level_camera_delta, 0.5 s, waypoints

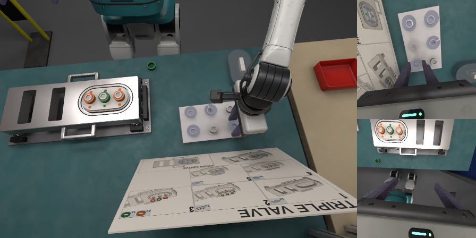R -400 357 461, 0 100 0, -100 0 2, 128. L 151 580 182, 0 100 0, -9 0 100, 39. Base. Camera 1476, -3 94 33, 100 4 0

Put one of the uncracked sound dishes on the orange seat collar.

L467449507501501500497 B499500500
